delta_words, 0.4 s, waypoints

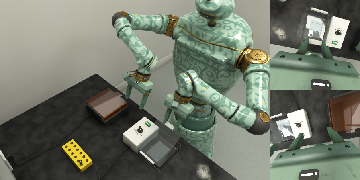R 2 763 740, -24 94 -24, -69 1 72, 84. L 156 770 613, -26 93 -25, -70 0 71, 44. Camera 922, 0 68 73, 100 0 0

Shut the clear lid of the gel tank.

R left 1 down 1 near 1 tipaway 0 L right 16 down 68 away 15 tipaway 1 tipright 1 close 11
